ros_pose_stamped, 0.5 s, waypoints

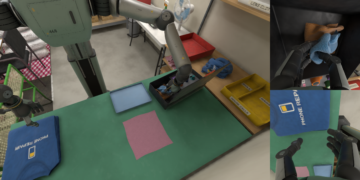R 404 -293 178, 0 0 -100, -100 0 0, 70, tips 0 -45 145, 23 42 147, 0 43 147, -23 43 147. L 443 563 48, -21 -4 -98, -96 -16 22, 1, tips 0 9 145, 23 1 145, 0 -10 149, -23 1 145. Base. Camera 863 120 820, -55 21 -81, 36 93 0
right_pose: {position: {x: 0.4037, y: -0.2933, z: 0.1781}, orientation: {x: -0.707, y: 0.707, z: -0.002, w: 0.000}}
right_gripper: {position: 0.0700}
right_thumb: {thumb_x: 0.0000, thumb_y: -0.0451, thumb_z: 0.1452}
right_index: {index_x: 0.0230, index_y: 0.0425, index_z: 0.1466}
right_middle: {middle_x: 0.0000, middle_y: 0.0426, middle_z: 0.1465}
right_ring: {ring_x: -0.0230, ring_y: 0.0427, ring_z: 0.1469}
left_pose: {position: {x: 0.4427, y: 0.5633, z: 0.0481}, orientation: {x: 0.757, y: -0.644, z: -0.070, w: 0.083}}
left_gripper: {position: 0.0011}
left_thumb: {thumb_x: 0.0000, thumb_y: 0.0087, thumb_z: 0.1455}
left_index: {index_x: 0.0230, index_y: 0.0006, index_z: 0.1453}
left_middle: {middle_x: 0.0000, middle_y: -0.0101, middle_z: 0.1487}
left_ring: {ring_x: -0.0230, ring_y: 0.0008, ring_z: 0.1445}
base: {forward: 0.0000, left: 0.0000, turn_left: 0.000}

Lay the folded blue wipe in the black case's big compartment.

right_pose: {position: {x: 0.4040, y: -0.2933, z: 0.1780}, orientation: {x: -0.707, y: 0.707, z: -0.001, w: 0.001}}
right_gripper: {position: 0.0705}
right_thumb: {thumb_x: 0.0000, thumb_y: -0.0453, thumb_z: 0.1452}
right_middle: {middle_x: 0.0000, middle_y: 0.0435, middle_z: 0.1465}
right_ring: {ring_x: -0.0230, ring_y: 0.0434, ring_z: 0.1468}
left_pose: {position: {x: 0.4454, y: 0.5642, z: 0.0477}, orientation: {x: 0.758, y: -0.645, z: -0.062, w: 0.070}}
left_gripper: {position: 0.0294}
left_thumb: {thumb_x: 0.0000, thumb_y: 0.0257, thumb_z: 0.1449}
left_index: {index_x: 0.0230, index_y: -0.0217, index_z: 0.1460}
left_middle: {middle_x: 0.0000, middle_y: -0.0240, middle_z: 0.1462}
left_ring: {ring_x: -0.0230, ring_y: -0.0202, ring_z: 0.1459}
